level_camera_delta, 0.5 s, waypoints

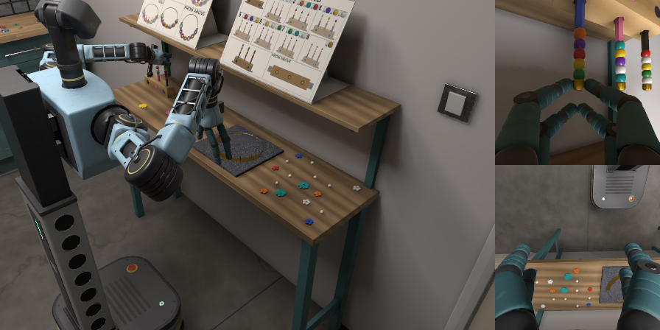R -103 635 968, 0 100 0, -66 0 75, 112, tips 19 -66 131, 19 66 131, -19 66 131, -19 -66 131. L -369 733 1839, 32 47 82, -93 0 37, 12, tips 18 15 131, 19 -13 131, -19 -8 131, -19 7 131. Base. Camera 1706, 0 58 81, 100 -1 0

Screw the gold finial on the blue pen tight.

R500500500m500500500r500500500 L499500498500533500488t500476487i500534478m500532477r500467477 B500500500
